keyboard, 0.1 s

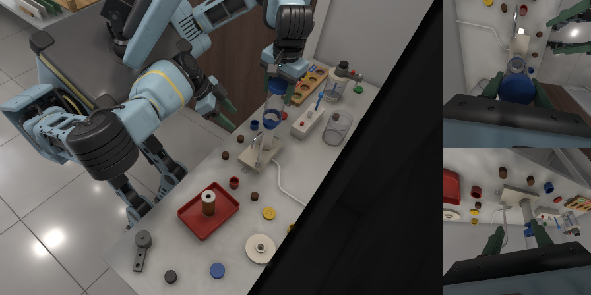R 43 645 618, 65 76 -5, 8 0 100, 56. L 165 568 641, -1 100 0, -74 -1 67, 57. Base. Camera 821, 2 78 62, 100 -2 0

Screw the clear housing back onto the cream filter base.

L> f7 s1 k1 x9
